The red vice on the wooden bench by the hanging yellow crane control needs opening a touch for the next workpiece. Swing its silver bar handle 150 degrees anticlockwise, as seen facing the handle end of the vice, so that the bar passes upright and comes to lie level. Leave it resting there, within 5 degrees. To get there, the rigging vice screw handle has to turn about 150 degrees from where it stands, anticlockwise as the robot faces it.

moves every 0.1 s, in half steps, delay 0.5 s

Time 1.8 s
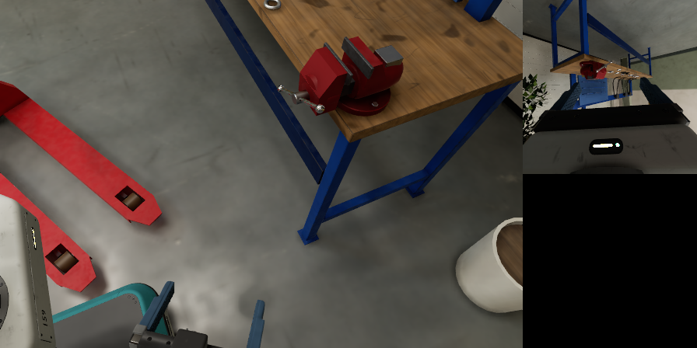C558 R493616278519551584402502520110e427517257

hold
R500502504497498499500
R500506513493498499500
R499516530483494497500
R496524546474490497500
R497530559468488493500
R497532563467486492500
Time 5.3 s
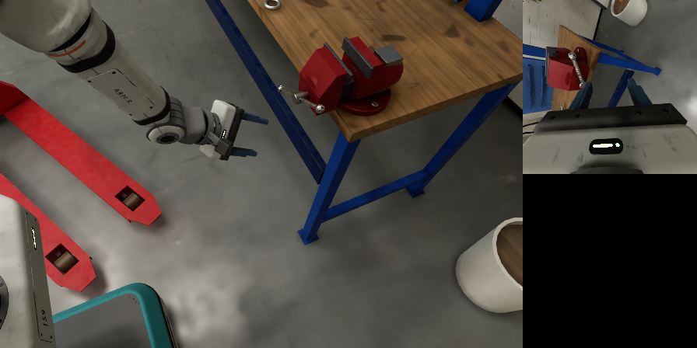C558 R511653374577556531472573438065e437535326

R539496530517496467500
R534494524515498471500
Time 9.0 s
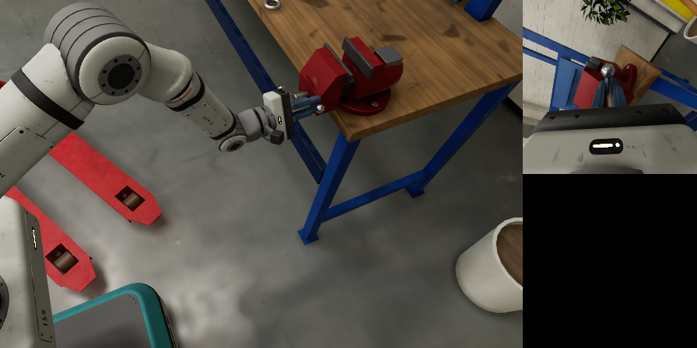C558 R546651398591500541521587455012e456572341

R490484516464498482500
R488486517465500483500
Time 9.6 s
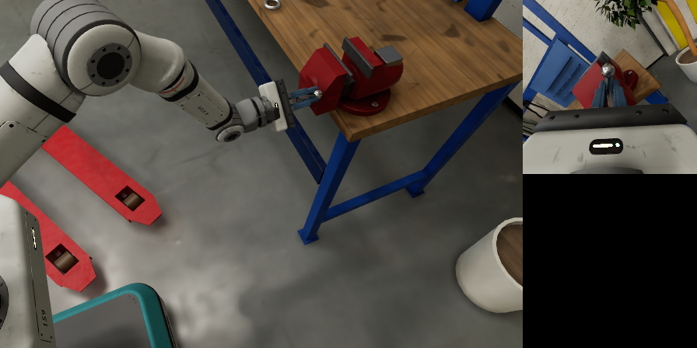C558 R544646402591500542532563429012e454568342

R487494520465500483500
R487496520465500483500
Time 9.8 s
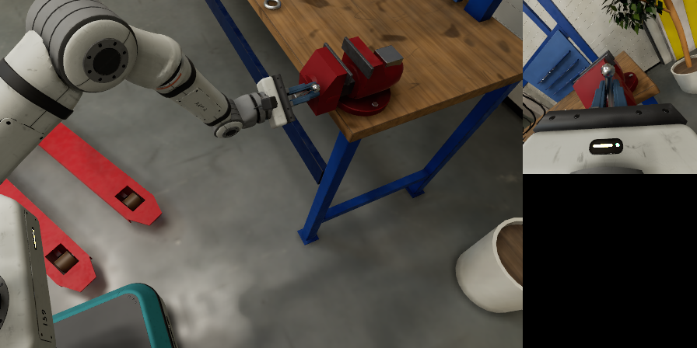C558 R543645403591500542536552422012e453568342

R487498520464500482500
R487500520464498482500
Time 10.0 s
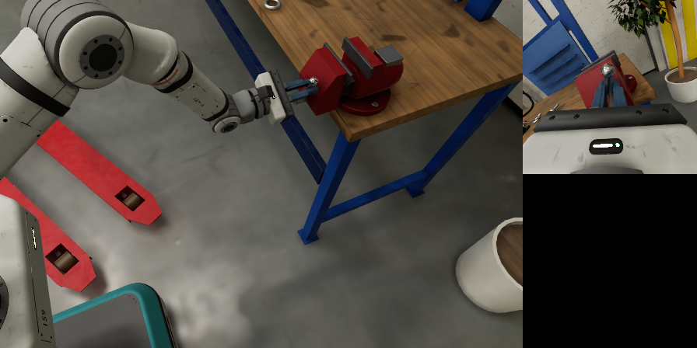C558 R542643406591500541538539416012e451567343

R487502520464498482500
R487504520464500482500
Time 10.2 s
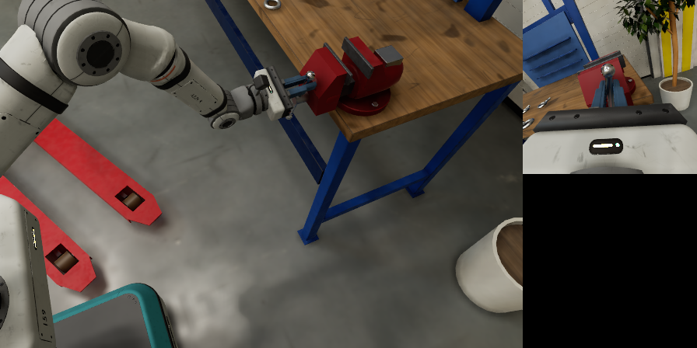C558 R541643408591500542540525412012e450567344

R487504520464500482500
R486506518465500483500
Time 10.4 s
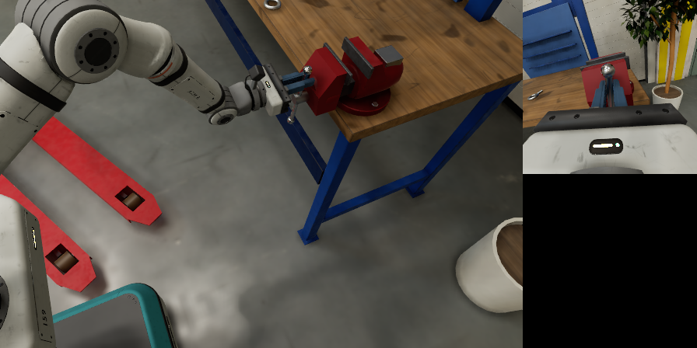C558 R540642410591500541541511409012e449567345

R488508517465500483500
R488510517464500482500
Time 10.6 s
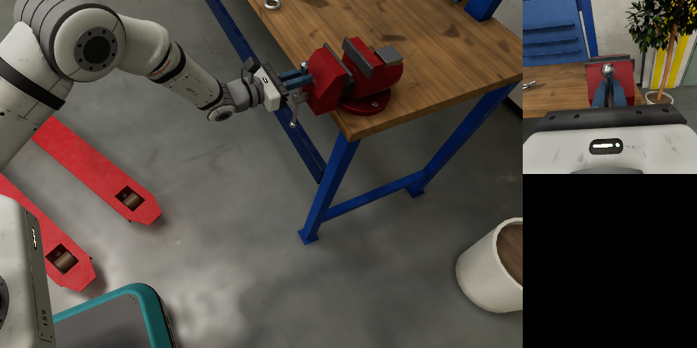C558 R539642412591500542542496409012e448568346

R488512517464500482500
R487514515464498482500
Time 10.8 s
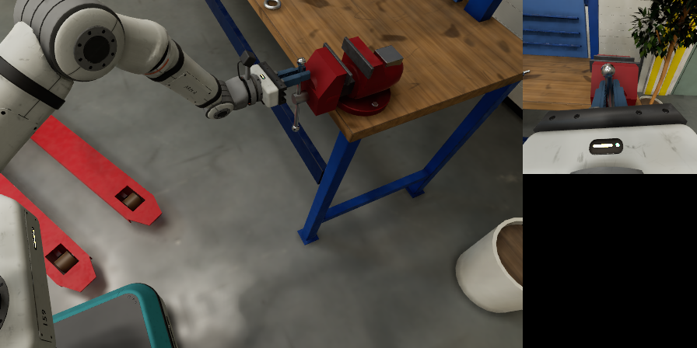C558 R538642415591500542541482411012e447569347

R489514514463498483500
R488516512463500483500
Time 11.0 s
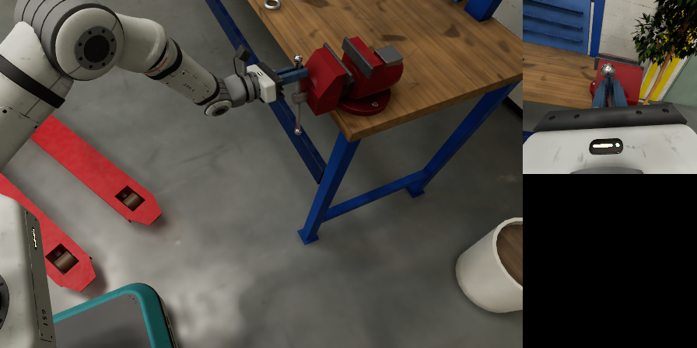C558 R537643417591500542539468414012e447570349

R490516511464500482500
R489518510464500482500
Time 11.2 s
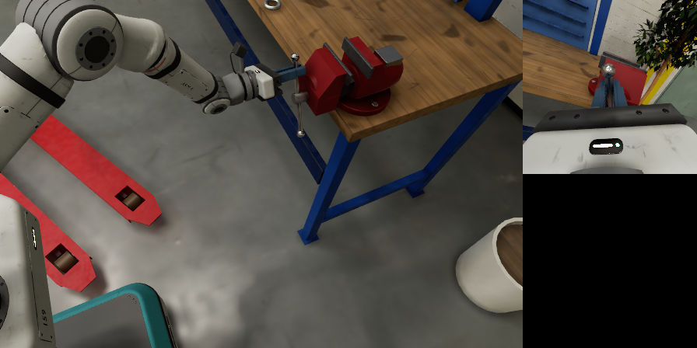C558 R536644419591500541537455419012e446571350

R491520509464500482500
R492520506463500483500
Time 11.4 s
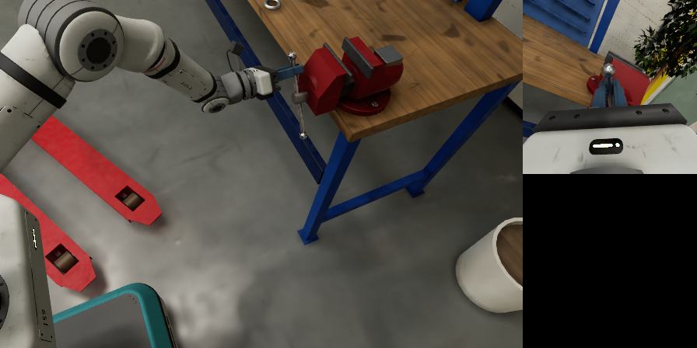C558 R535645421591500542534443425012e445573351

R492520506464500484500
R493522503464500482500
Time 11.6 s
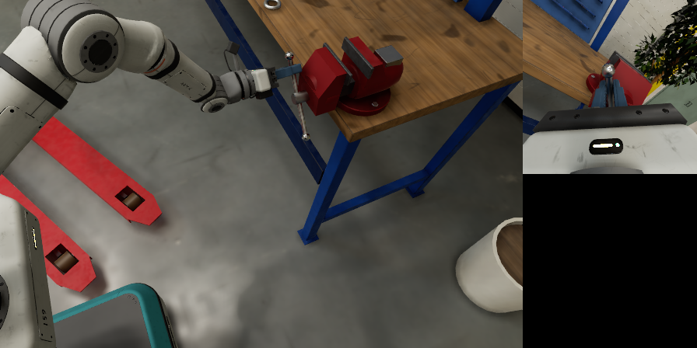C558 R534646423591500542531434432012e445574352

R493522503464500482500
R494522501463500483500
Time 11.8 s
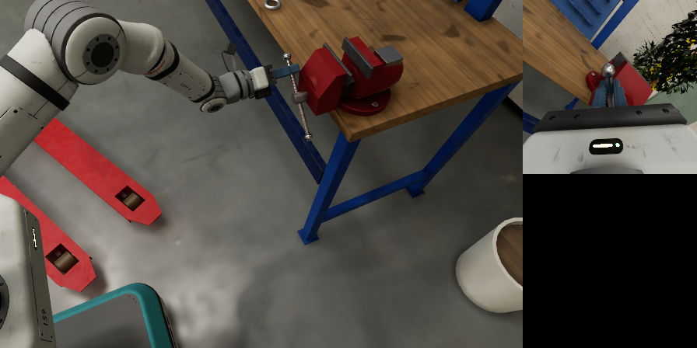C558 R533649425591500542526422444012e445576353

R496522500463500483500
R496520497468500484500
